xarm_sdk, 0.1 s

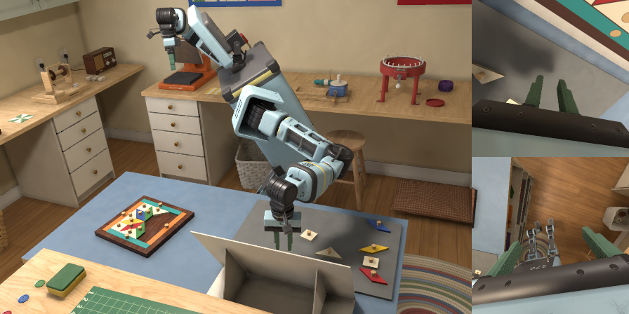R 390 -185 447, 0 0 -100, 0 -100 0, 110. L 83 690 70, 0 0 -100, 96 -27 0, 26. Base. Camera 279 1712 971, -6 -87 -48, -99 11 -8
right.set_servo_cartesian([390.4, -185.1, 447.2, -180.0, 0.0, 0.0])
right.set_gripper_position(850)
left.set_servo_cartesian([82.8, 690.4, 69.8, 179.9, -0.2, 74.4])
left.set_gripper_position(204)
base.move(0.0, 0.0, 0.0)

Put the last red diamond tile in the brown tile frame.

right.set_servo_cartesian([390.2, -185.0, 447.5, -180.0, 0.0, 0.0])
left.set_servo_cartesian([35.8, 713.4, 69.8, 180.2, -0.3, 74.5])
base.move(0.2, -0.1, 0.0)
